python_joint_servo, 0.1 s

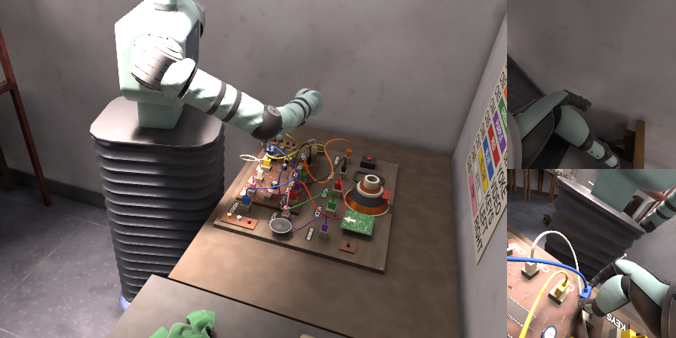R joints 64 7 -69 66 -129 124 46, 323 25 879, -7 -25 -97, -96 27 0, 9, tips 12 24 104, 13 54 105, 6 38 53. L joints -35 15 -38 54 26 93 100, 53 304 709, 94 1 34, -27 -61 74, 81, tips 13 10 103, 18 -89 104, 3 -90 105. Torso joints 320. Base. Camera 329 -1167 1613, -4 82 -56, 100 8 4
right.servo_j([1.112, 0.129, -1.212, 1.148, -2.246, 2.173, 0.805])
right.gripper.move(0.009)
right.move_thumb(0.012, 0.024, 0.104)
right.move_index(0.013, 0.054, 0.105)
right.move_middle(0.006, 0.038, 0.053)
left.servo_j([-0.611, 0.268, -0.657, 0.943, 0.446, 1.627, 1.743])
left.gripper.move(0.081)
left.move_thumb(0.013, 0.010, 0.103)
left.move_index(0.018, -0.089, 0.104)
left.move_middle(0.003, -0.090, 0.105)
torso.move(0.320)
base.move(0.000, 0.000, 0.000)

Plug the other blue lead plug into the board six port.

right.servo_j([1.111, 0.130, -1.212, 1.149, -2.246, 2.171, 0.806])
right.gripper.move(0.000)
right.move_thumb(0.013, 0.031, 0.102)
right.move_index(0.014, 0.047, 0.103)
right.move_middle(0.006, 0.038, 0.054)
left.move_middle(0.003, -0.089, 0.105)
